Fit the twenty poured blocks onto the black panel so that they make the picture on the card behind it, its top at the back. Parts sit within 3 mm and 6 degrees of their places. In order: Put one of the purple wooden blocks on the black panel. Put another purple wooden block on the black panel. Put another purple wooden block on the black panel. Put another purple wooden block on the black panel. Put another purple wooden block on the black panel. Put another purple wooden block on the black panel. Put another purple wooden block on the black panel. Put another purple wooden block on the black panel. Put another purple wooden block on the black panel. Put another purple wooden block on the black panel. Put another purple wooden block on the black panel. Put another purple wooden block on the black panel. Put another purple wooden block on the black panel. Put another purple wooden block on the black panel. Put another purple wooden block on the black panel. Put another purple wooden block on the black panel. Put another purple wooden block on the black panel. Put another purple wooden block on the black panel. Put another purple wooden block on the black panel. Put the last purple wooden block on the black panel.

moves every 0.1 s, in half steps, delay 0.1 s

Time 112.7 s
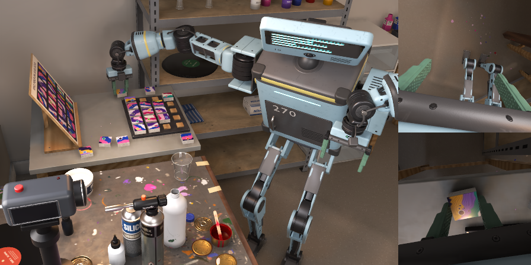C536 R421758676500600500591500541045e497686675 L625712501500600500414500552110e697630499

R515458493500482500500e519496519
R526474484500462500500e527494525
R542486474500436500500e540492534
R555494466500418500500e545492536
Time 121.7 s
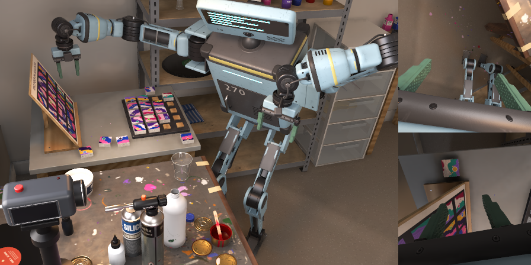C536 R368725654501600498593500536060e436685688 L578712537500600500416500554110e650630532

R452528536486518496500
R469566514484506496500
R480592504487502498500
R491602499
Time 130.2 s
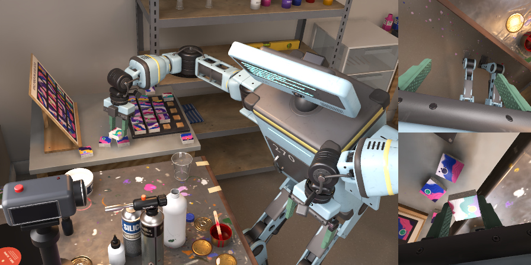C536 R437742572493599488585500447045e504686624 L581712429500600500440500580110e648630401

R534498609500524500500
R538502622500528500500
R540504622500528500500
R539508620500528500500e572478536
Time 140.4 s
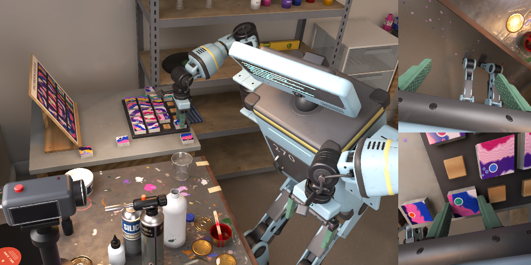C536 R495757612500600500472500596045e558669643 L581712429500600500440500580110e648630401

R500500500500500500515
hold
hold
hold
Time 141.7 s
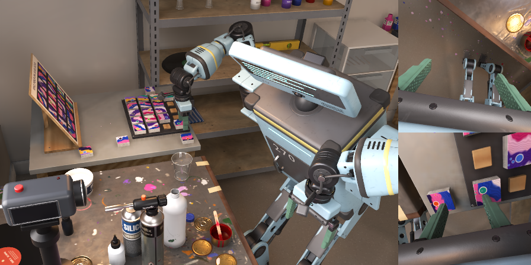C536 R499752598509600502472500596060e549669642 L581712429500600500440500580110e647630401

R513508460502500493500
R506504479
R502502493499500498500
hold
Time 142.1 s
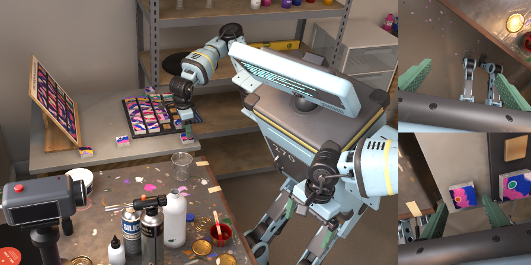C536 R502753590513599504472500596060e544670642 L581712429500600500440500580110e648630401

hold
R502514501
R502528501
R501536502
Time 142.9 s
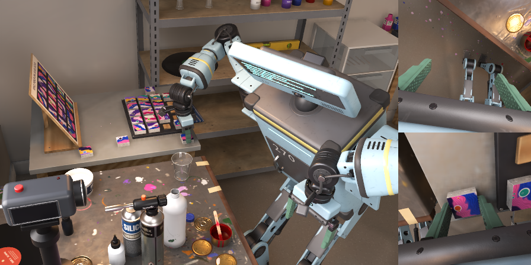C536 R503761591514599504472500596045e540671641 L581712429500600500440500580110e648630401

R500496500
R500476500
R499454502500498500500e525496505
R495456518500484500500e528494504
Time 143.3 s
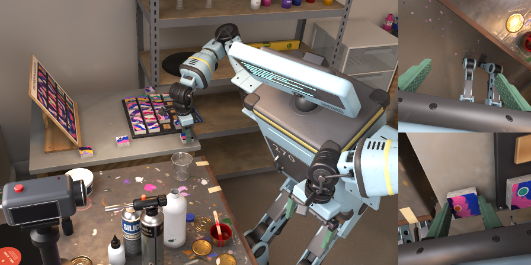C536 R502759591514599504472500596045e541670641 L581712429500600500440500580110e648630401

R488470537500466500500e528490504
R481482562500444500500e532488501
R475486581502426499500e536486501
R472490592502418499500e536488501
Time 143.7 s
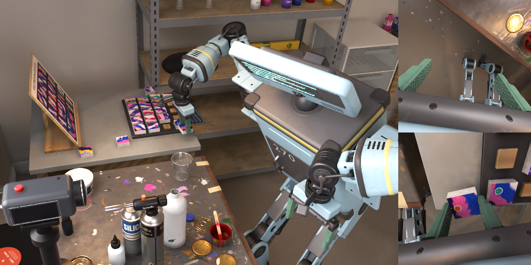C536 R499751600512599507443500582045e550668642 L581712429500600500440500580110e647630401

R470492593502416499500e532492501
R470496593500414500500e534490500
R472500592500414500500e527492498
R473502590502416499500e523500501
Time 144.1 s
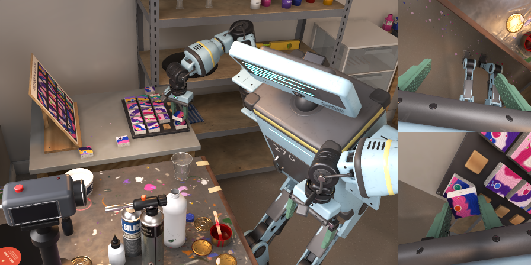C536 R493750618506599512409500541045e555666642 L581712429500600500440500580110e647630401

R473504584502420499500e517506501
R477506574502430499500e511506501
R484506551502452499500e507506502
R492504530500472500500
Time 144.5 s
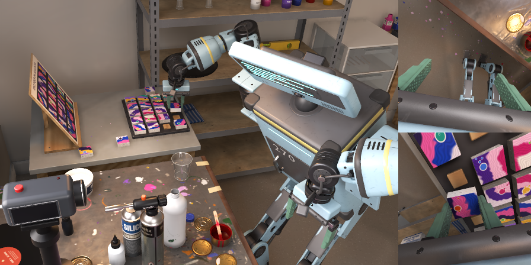C536 R487751637497599514402500480045e559667643 L581712429500600500440500580110e648630401

R495502512500486500500
hold
hold
R500502500
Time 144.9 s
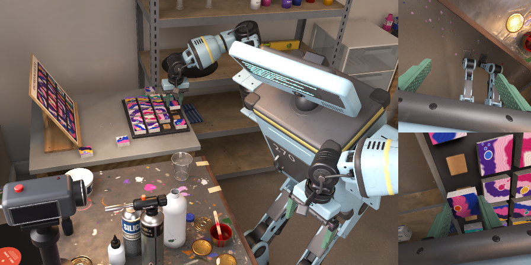C536 R486752640496599513404500471045e560667643 L581712429500600500440500580110e647629401

R498512501
R498522501
R498524501
R498520499
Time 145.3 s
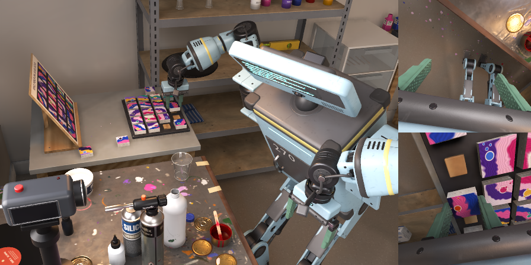C536 R486755640496599513404500471045e558668643 L581712429500600500440500580110e647629401

R499516498
R500514500
R500510500
hold
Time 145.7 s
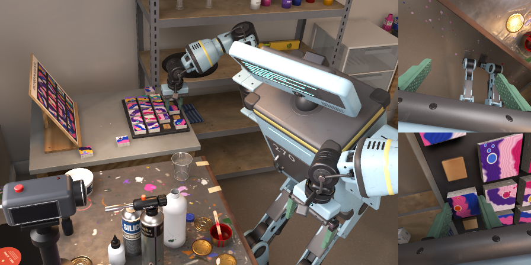C536 R486758640496599513404500471045e557669643 L581712429500600500440500580110e647629401

hold
R500500500
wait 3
R500500500500500500510
R500500500500500500503
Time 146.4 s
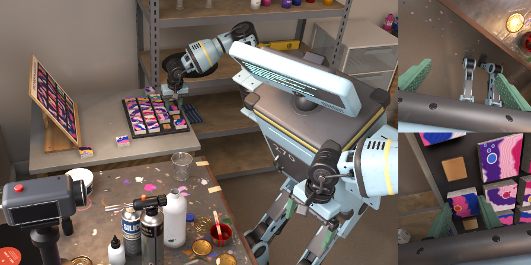C536 R486758640496599513404500472047e557669643 L581712429500600500440500580110e647629401

R500498500
R498492501
R500482500
R502472499
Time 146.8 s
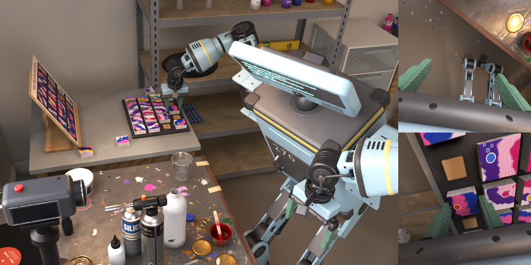C536 R486756640496599513404500471048e557668643 L581712429500600500440500580110e647629401

R494470494
R480480481
R459488462498498499512e463510501
R433492439496496499500e435520499
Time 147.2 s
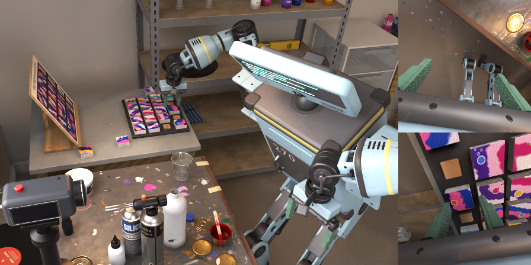C536 R483752637496599513404500471048e557667643 L582712429500600500440500580110e647629401

R415492420496496499500e412524494
R408494413498496499500e402528486
R408496413496494499500e402532480
R411498414496494499500e404534473
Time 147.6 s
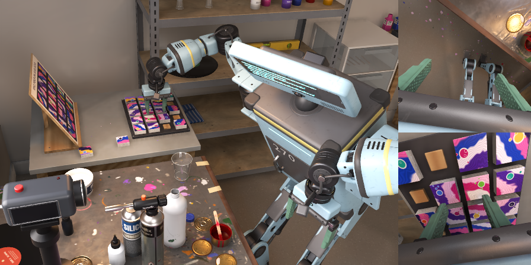C536 R463750618497599510405500468060e534673640 L581712429500600500440500580110e647630401

R411500414496496499500e401540465
R409502415496496499500
R409502415496494499500
R411506416495494497500
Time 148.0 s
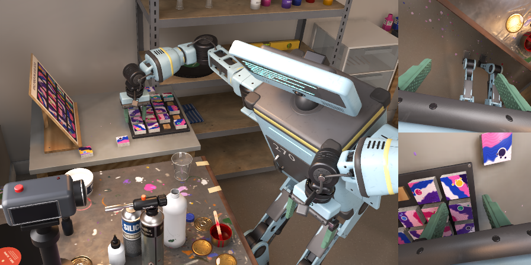C536 R443750599498600506407500464060e513682631 L581712429500600500440500580110e647629401

R411504414496496499500
R411506414496496499500
R409508415496494499500
R409508415498494499500
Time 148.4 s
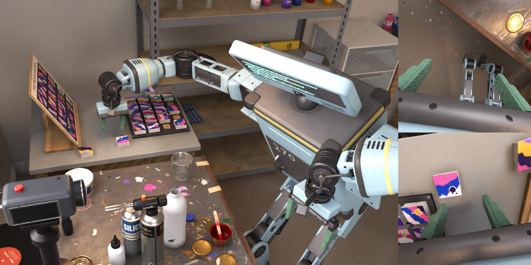C536 R426751583499600503408501461060e498689618 L581712429500600500440500580110e647629401

R415510420498496501500
R423508427496496501500
R439508444498496501500
R460506464
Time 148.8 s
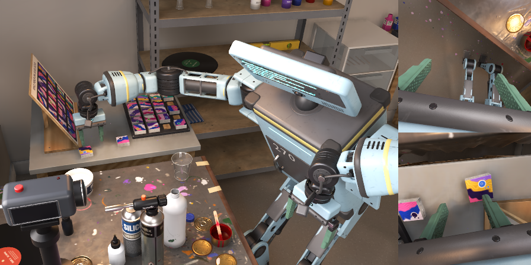C536 R408753564501600500409501458060e481696589 L581712429500600500440500580110e647629401

R478504482
R491500497498500501500
hold
hold
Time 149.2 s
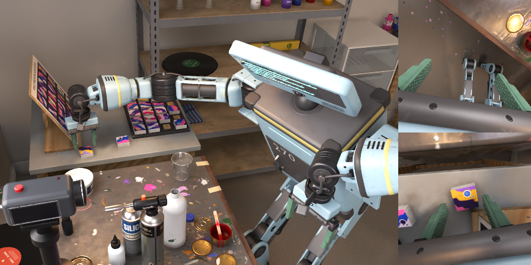C536 R405753562501600500409500458060e479696583 L581712429500600500440500580110e647629401

hold
R498514501
R498528499502500501500
R499534498
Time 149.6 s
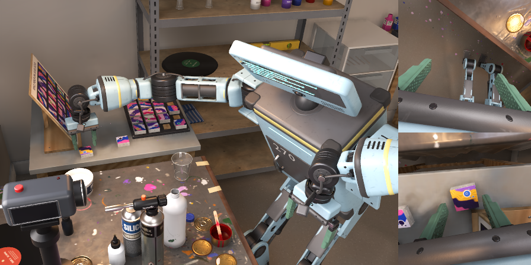C536 R405755562500600500409500457060e479696582 L582712429500600500440500580110e647629401

R500532500500500500473
R500520500
hold
hold
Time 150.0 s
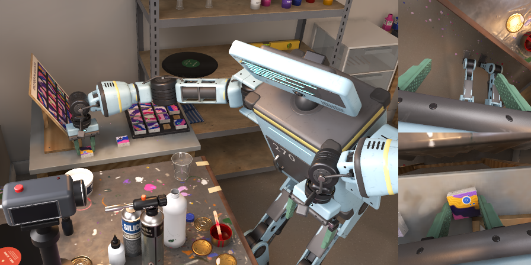C536 R405761562500600500409500457045e479699581 L581712429500600500440500580110e647629401

R500496500
R500474500
R503454503500502500500
R514456517500518500500
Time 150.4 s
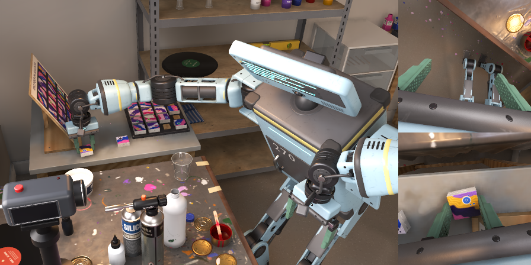C536 R405757562500600500409500458045e479698582 L581712429500600500440500580110e647629401

R530472537500538500500
R551484564500564500500e540486603
R570492583500584500500e559478622
R581494594498596501500
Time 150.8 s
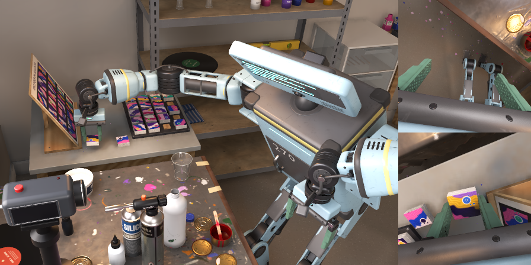C536 R413751572500600501400500492045e484695596 L581712429500600500440500580110e647629401

R587492599498604501500
R587492601498606501500
R586494603500606500500
R586496601499606498500
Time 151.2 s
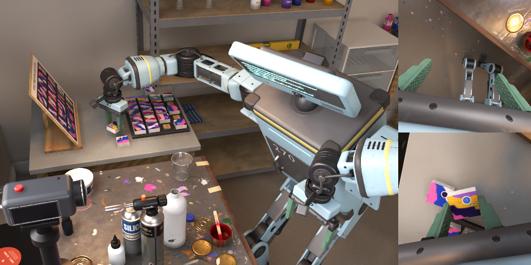C536 R434750596500600500429499571045e505686625 L581712429500600500440500580110e648630401

R586496601498606499500
R586498601498606501500
R587500601500606500500e593458545
R587500601500606500500e590462535
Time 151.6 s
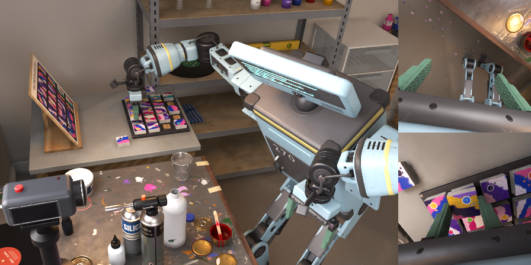C536 R452750618500600500501500600045e525676637 L581712429500600500440500580110e647630401

R585502599500606500500e588468527
R586504601500606500500
R585502599500604500500
R578502591500594500500e565474507
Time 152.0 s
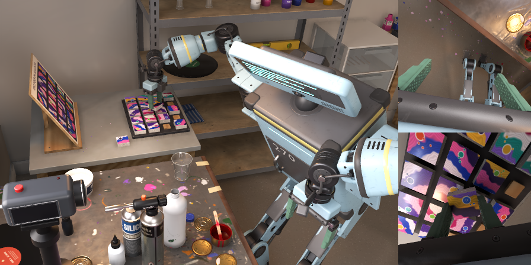C536 R468751637500600499565501576045e539670641 L581712429500600500440500580110e647629401

R568504579500582500500e554484504
R547504557500560500500e534490502
R527504534500536500500e519494500
R513502515500516500500e508496500
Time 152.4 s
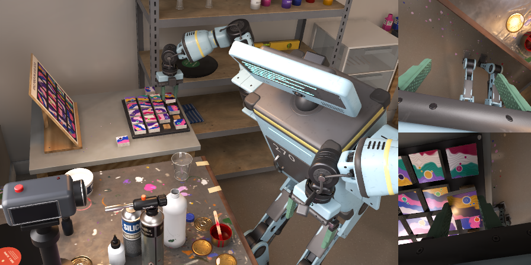C536 R481751653500600499595501530045e552666642 L582712429500600500440500580110e647629401

Re502498499
hold
hold
R498512501
R498524501500500500500
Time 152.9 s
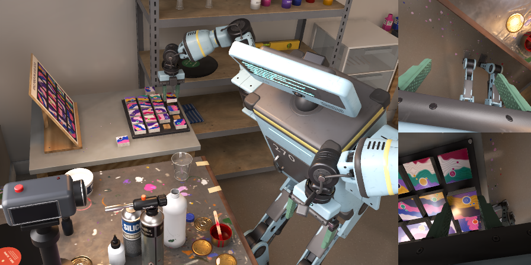C536 R482751653500600499596500528045e552665642 L581712429500600500440500580110e647630401

R498526501
R499520498
R499516498
R500516500
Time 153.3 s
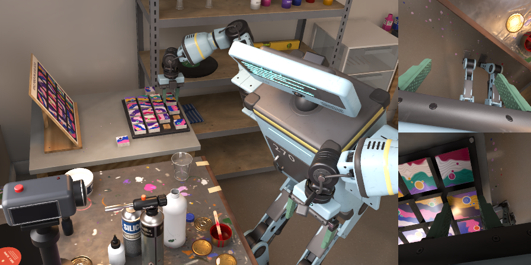C536 R482757653500600499596500528045e550667642 L581712429500600500440500580110e647630401

hold
R500504500
hold
hold
R500502500500500500510
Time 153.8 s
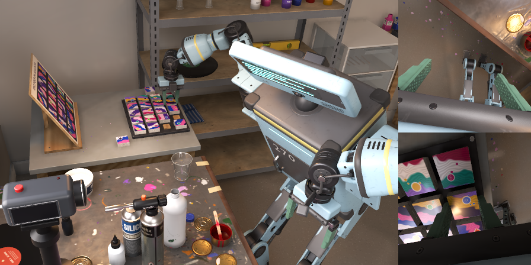C536 R482758654500600499596501528045e550667642 L582712429500600500440500580110e647630401

R500502500500500500503
R500496500e505506503
R498488499
R500478500
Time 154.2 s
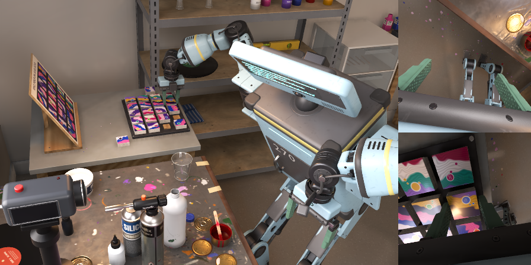C536 R482758653500600499596501528048e550668642 L582712429500600500440500580110e647629401

R500470500
R494470508502502499500
R482478522507502502500
R463486543514502504512
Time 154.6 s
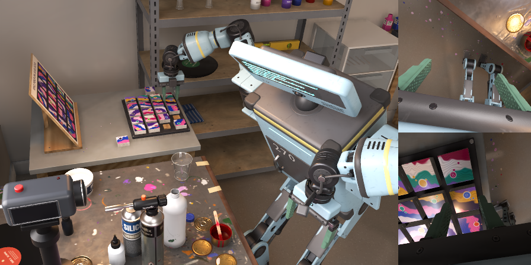C536 R481752655499600501596500527048e551666642 L582712429500600500440500580110e647629401

R443490566521504506500e455510495
R433496581526506504500e439520494
R428502585529506506500e433526491
R431508582527506506500
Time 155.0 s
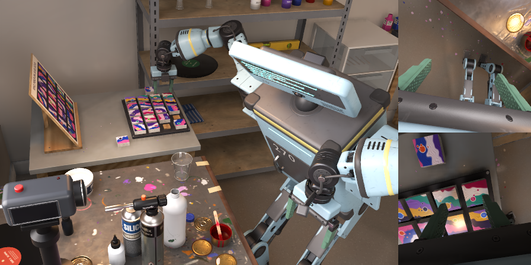C536 R468750669496599516597500524060e539669640 L581712429500600500440500580110e647629401

R441512573525506505500
R456512555520504504500
R471508534514502504500
R484504517
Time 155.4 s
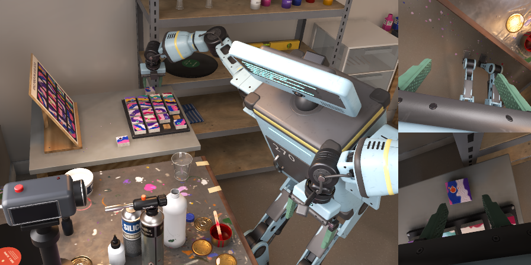C536 R457753683494595532598500521060e527674638 L581712429500600500440500580110e647629401

R494502508
hold
hold
hold
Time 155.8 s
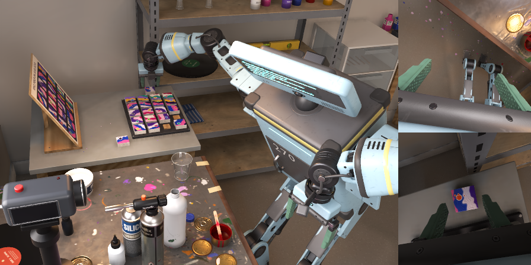C536 R455753684493594533598500521060e526675637 L581712429500600500440500580110e647629401

R499518502
R497534503
R496540501
R498534501500500500473
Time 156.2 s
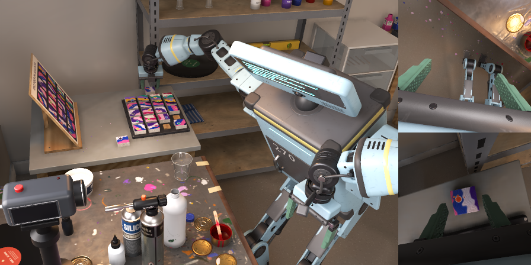C536 R455758684493594533598500521060e525676637 L581712429500600500440500580110e647629401

R500520500
hold
hold
R500496500
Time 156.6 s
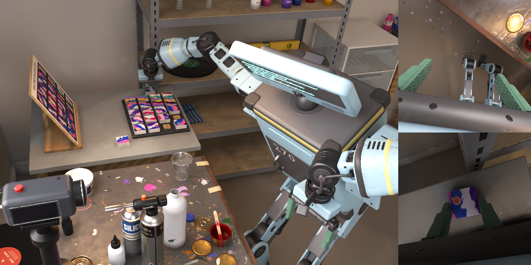C536 R455761684493594533598500521045e523678636 L582712429500600500440500580110e647629401

R500476500
R501454498e523486508
R507456481500490500500
R513468460500476500500
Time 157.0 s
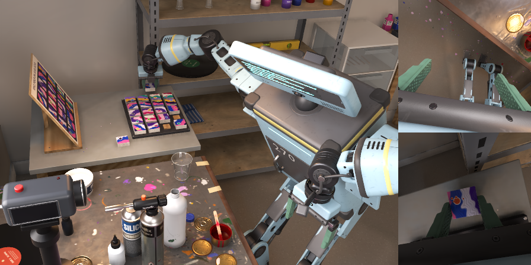C536 R456754683492594533597500523045e527675638 L581712429500600500440500580110e647629401

R522482435500458500500
R528492414500446500500e572462516
R532494400500438500500e572464511
R534494391500432500500e571468507
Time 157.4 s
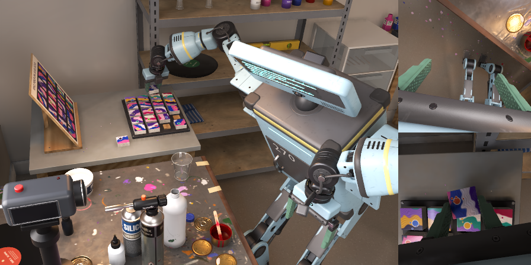C536 R460752668482594530585500552045e538668640 L581712429500600500440500580110e647629401

R536494386499430498500e564472503
R536498386499430498500e557480501
R537500388498430499500e550484499
R537502388498430499500e542488500
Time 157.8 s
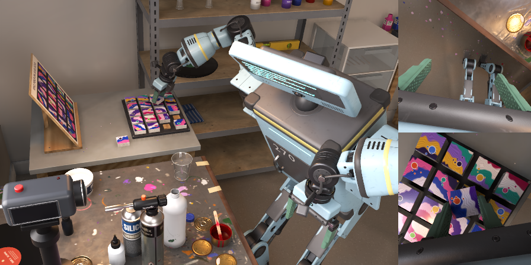C536 R468750644470594517548499588045e552662641 L582712429500600500440500580110e647629401

R536504386499430498500e531492499
R537506388499430498500e525494499
R533508398499436498500e515498500
R529508410498444501500
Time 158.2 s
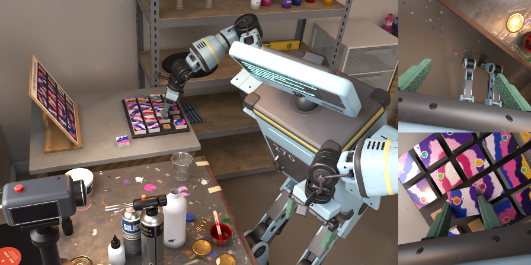C536 R477751621466594500499499600045e559660641 L581712429500600500440500580110e647629401

R520506435498458501500
R511504461500474500500
R505502482499488498500
R502502493
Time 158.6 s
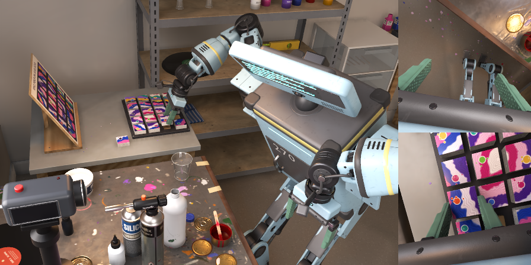C536 R481752608467594491472500596045e559659640 L581712429500600500440500580110e647629401

hold
hold
R502510499
R504520499500502500500
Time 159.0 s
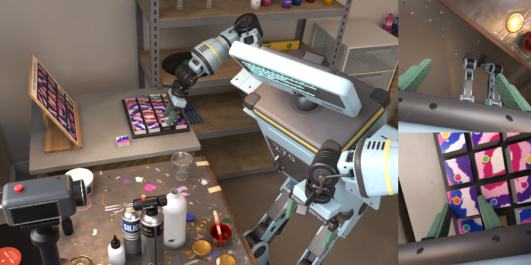C536 R481752608467594490471500596045e559659640 L581712429500600500440500580110e647629401

R502522499
R500518500
R501518502
R501516502
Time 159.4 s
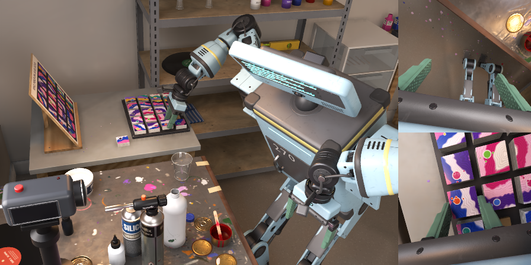C536 R481757608467594490472500596045e557661641 L581712429500600500440500580110e647629401

R500510500
hold
hold
R500502500
R500500500500500500510
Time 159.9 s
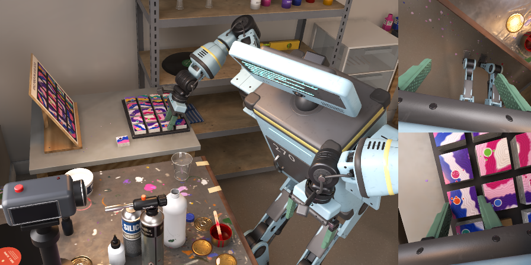C536 R481758608467594490472500596045e556661641 L582712429500600500440500580110e647629401

R500500500500500500503
R501498502
R499490502
R500482500
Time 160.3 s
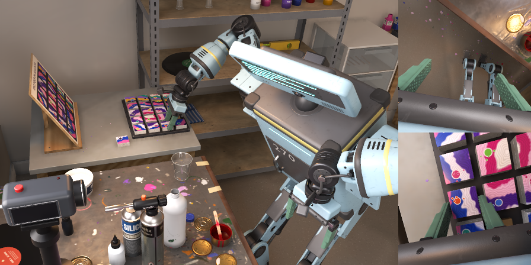C536 R481758608467594490472501596048e556661641 L581712429500600500440500580110e647629401

R500474500e516494499
R499470498
R484474490501500498500
R466482479502498493512
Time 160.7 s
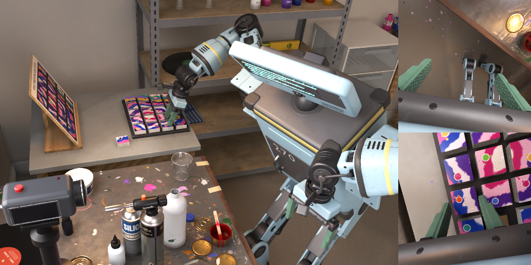C536 R481752608467594490472500596048e559660641 L582712429500600500440500580110e647629401

R437490465504498486500
R416492452507498481500e385532494
R405498443506498479500e372548485
R405502443506498479500e373558474
